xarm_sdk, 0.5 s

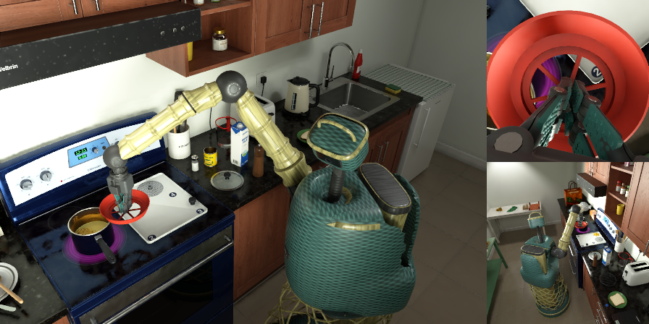R 788 -251 175, -1 0 -100, -89 46 0, 4. Base. Camera 581 1020 1224, -16 -81 -57, -98 18 2
arm.set_servo_cartesian([787.6, -251.1, 174.6, 179.8, -0.2, -117.3])
arm.set_gripper_position(34)
base.move(0.0, 0.0, 0.0)

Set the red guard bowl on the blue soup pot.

arm.set_servo_cartesian([822.8, -221.7, 174.8, 179.9, 0.1, -117.3])
arm.set_gripper_position(0)
base.move(0.3, 0.0, 0.0)
